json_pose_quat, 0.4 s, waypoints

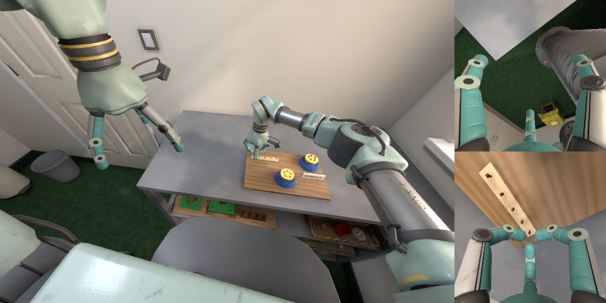R 583 -5 901, 0 0 -100, -54 84 0, 18, tips 0 -17 133, 15 8 133, -15 8 133. L 295 246 1205, 0 0 -100, 0 -100 0, 142, tips 0 82 147, 71 -41 147, -71 -41 147. Base. Camera 103 20 1430, 66 14 -74, 22 -98 0
{"right": {"position": [0.583, -0.005, 0.901], "rotation": [0.002, 0.280, -0.960, 0.000], "gripper": 0.018, "thumb": [0.000, -0.017, 0.133], "index": [0.015, 0.008, 0.133], "middle": [-0.015, 0.008, 0.133]}, "left": {"position": [0.295, 0.246, 1.205], "rotation": [0.001, 1.000, 0.000, -0.001], "gripper": 0.142, "thumb": [0.000, 0.082, 0.147], "index": [0.071, -0.041, 0.147], "middle": [-0.071, -0.041, 0.147]}, "base": [0.000, 0.000, 0.000]}

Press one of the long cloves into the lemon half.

{"right": {"position": [0.586, -0.002, 0.897], "rotation": [-0.001, 0.277, -0.961, 0.001]}}
